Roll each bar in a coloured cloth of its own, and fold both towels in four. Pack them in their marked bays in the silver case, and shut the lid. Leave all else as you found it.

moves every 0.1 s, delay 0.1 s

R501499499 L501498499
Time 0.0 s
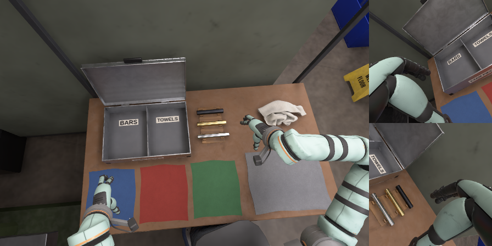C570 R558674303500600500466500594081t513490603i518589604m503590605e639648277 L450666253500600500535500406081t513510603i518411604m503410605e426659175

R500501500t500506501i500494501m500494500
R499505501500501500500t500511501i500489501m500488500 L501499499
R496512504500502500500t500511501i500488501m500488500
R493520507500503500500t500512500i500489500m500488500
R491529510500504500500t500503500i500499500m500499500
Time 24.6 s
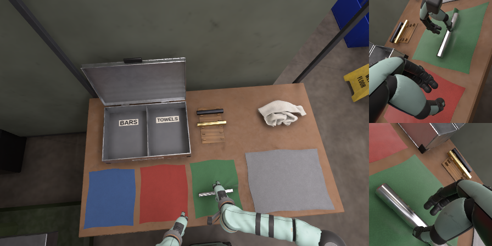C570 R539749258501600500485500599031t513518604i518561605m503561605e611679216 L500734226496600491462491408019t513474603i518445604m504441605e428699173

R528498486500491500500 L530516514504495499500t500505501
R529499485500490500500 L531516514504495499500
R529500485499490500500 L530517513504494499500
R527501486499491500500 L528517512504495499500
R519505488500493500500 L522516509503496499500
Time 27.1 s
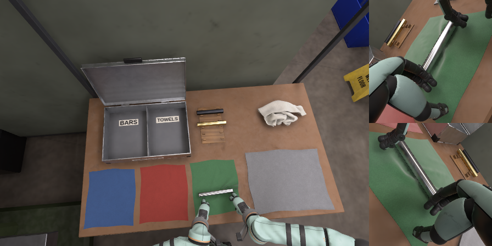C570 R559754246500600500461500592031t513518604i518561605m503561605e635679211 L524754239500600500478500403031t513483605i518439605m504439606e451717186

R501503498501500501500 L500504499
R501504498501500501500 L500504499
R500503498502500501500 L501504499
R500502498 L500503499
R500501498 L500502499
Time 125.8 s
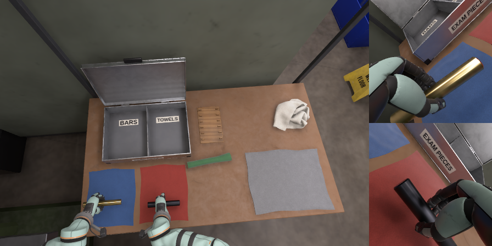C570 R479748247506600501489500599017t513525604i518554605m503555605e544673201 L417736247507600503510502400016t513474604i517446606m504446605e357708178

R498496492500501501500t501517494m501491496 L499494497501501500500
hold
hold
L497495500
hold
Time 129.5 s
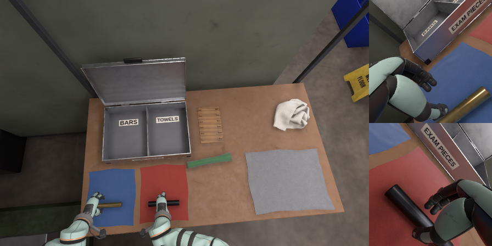C570 R479753246502600500493500600034t513516605i518562605m503562605e544677201 L417736246507600503509503400033t512483605i518438606m504438606e355705177

R501505499
R501503498500501501500
hold
hold
hold
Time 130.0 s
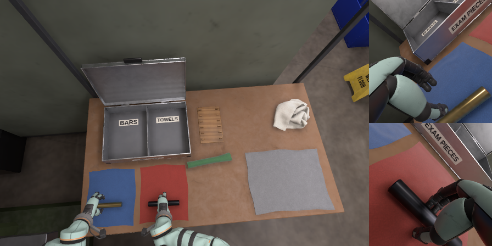C570 R479756246500600500495500600034t513516605i518562605m503562605e544679201 L417736246507600503509503400033t512483605i518438606m504438606e355705177

Rt500506500i500495500m500495500
hold
Rt500506500i500494500m500495500
Rt500505500i500495500m500495500
Rt500502500i500498500m500499500
Rt501511497i500493498m500497499
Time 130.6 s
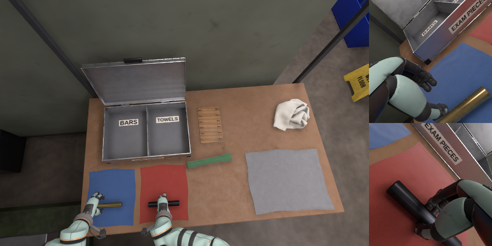C570 R479756246500600500495500600022t513522605i518556606m503556605e544679201 L417736246507600503509503400033t512483605i518438606m504438606e355705177

Rt502520493i500488496m500495498
Rt502523491i499486495m500493497
Ri499486495
Rt502521492i499484494m501491497
hold
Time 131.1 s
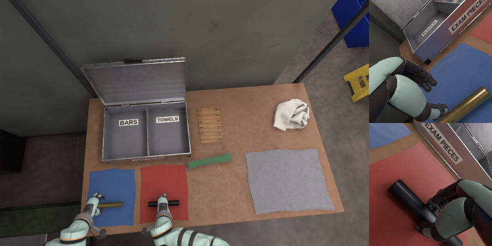C570 R479757246500600500495500600018t513525604i517555605m503556605e544679201 L417736246507600503509503400033t512483605i518438606m504438606e355705177

R500497499
Rt502520493i500485495m500492497
Rt502519494i500487496m500493498
Rt502518494
R500496499t502517495i499488497m500494498
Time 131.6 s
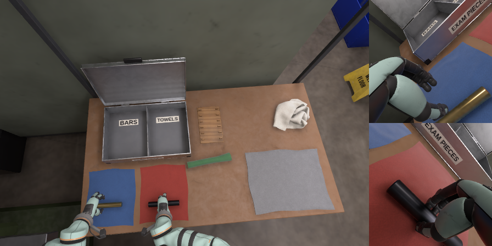C570 R479757246500600500495500600018t513525604i518555605m503556605e544679201 L417736246507600503509503400033t512483605i518438606m504438606e355705177

Rt501516495i499489497
Rt501515496i499490497m500495498
Rt501513496i499492497m500496498
Rt501512497i499493498
Rt501511497i499494498m500497499
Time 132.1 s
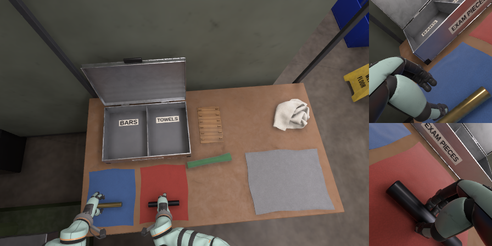C570 R479756246500600500495500600019t513524604i518555605m503555605e544679201 L417736246507600503509503400033t512483605i518438606m504438606e355705177

R500496499t501512497i500493498
R500494499i500492498m500496499
R500492499t501513496
R500490499
R500490501
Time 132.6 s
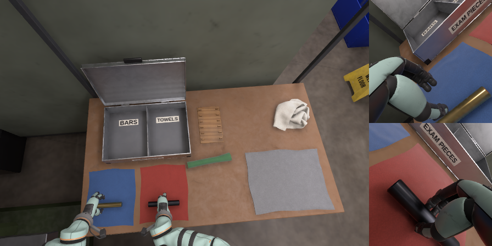C570 R479755246500600500495500600019t513524605i518555605m503556605e545678201 L417736246507600503509503400033t512483605i518438606m504438606e355705177

R500490505500499500500t501512497
R500492508
R500495510500499500500
R500498510500498500500
R500499508t501511497i499493498
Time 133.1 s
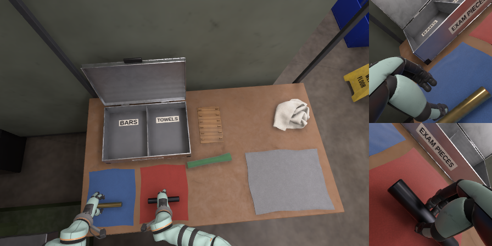C570 R479752251500600500493500600019t513523605i518555606m503556605e544677201 L417736246507600503509503400033t512483605i518438606m504438606e355705177

R500501504
R500503500
R500503498t501510497
R501502498
R500500499
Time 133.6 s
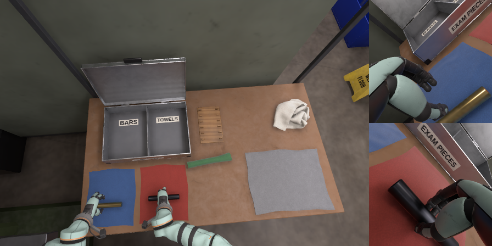C570 R479755253500600500492500600020t513523605i517555605m503556605e543679202 L417736246507600503509503400033t512483605i518438606m504438606e355705177

R500499499t501512497
Rt501514496i500492497m501496498
hold
hold
Rt501516495i500490497m500495498
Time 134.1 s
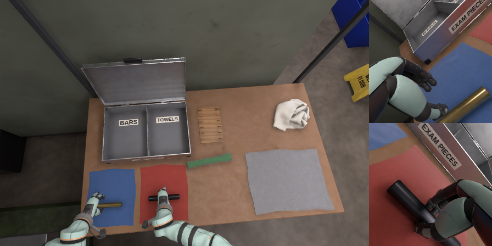C570 R479756253500600500492500600019t513523605i518555605m504555605e543680202 L417736246507600503509503400033t512483605i518438606m504438606e355705177

Rt501519494i499489497m500494498
R500498499t501520493i499488496
hold
Rt502519494
hold
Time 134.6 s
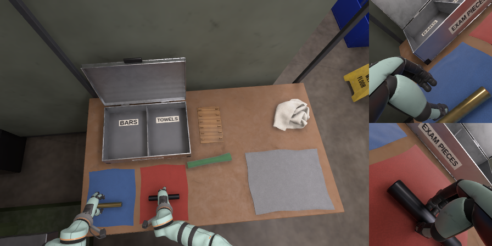C570 R479756253500600500492500600018t513524604i517555605m503555605e543680202 L417736246507600503509503400033t512483605i518438606m504438606e355705177

hold
R500498498t501509497i500494498m500497499
Rt499500500i500500501m500499500
Rt500499500i500501500m500501500
Rt500499500i500502500m500502500
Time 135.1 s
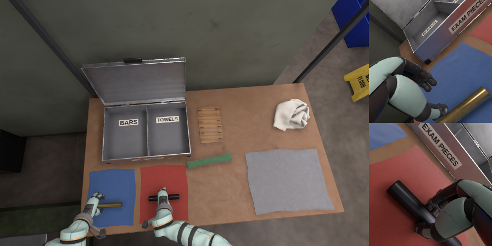C570 R479756253500600500492500600021t513522605i517556606m503556605e543680202 L417736246507600503509503400033t512483605i518438606m504438606e355705177

Rt500498500m500502500
Rt500498500i500503500m500503500
Rt500495500i500505500m500505500
Rm500504500
hold
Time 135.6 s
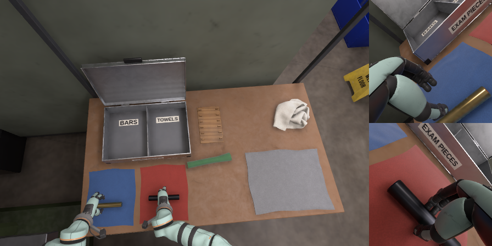C570 R479756252500600500492500600029t513519605i517560606m503560605e543680202 L417736246507600503509503400033t512483605i518438606m504438606e355705177

hold
hold
hold
R500498499
R500496499
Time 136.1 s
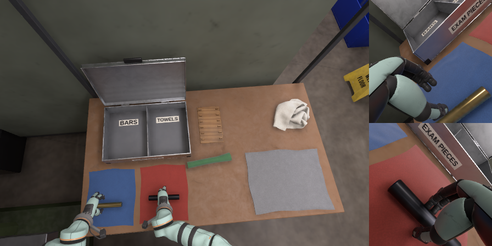C570 R479756252500600500492500600033t513517605i517562605m503562605e543680202 L417736246507600503509503400033t512483605i518438606m504438606e355705177

R501492499
R501489499500499500500e499492500
R500487499
R500486499
R500487499501499500500
